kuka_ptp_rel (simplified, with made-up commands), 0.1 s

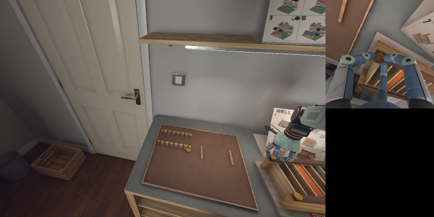R joints 23 40 76 2 60 62, 545 -229 992, -2 0 -100, 9 -100 0, 22, tips 0 -22 145, 13 12 143, -5 16 140. Torso joints 307. Base. Camera 55 229 1573, 78 18 -60, 22 -98 0

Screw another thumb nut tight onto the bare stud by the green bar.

GRIP(23.4)
SET_thumb({thumb_x 0.0, thumb_y -5.1, thumb_z 1.9})
SET_index({index_x 9.1, index_y 0.9, index_z 2.9})
SET_middle({middle_x -10.1, middle_y -7.3, middle_z 6.0})
